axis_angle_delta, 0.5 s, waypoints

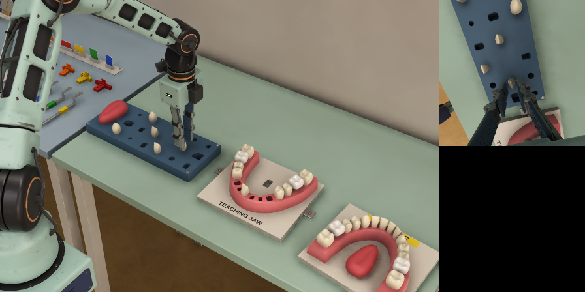R 570 66 71, 0 0 -100, 100 1 0, 21. Base. Camera -326 -671 1002, 63 44 -64, 58 -81 1

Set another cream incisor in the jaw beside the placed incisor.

position: 0.0 0.0 -1.9; rotation: 0.48 0.05 -0.88 0.4; gripper: 0.0
base: 0.0 0.0 0.0
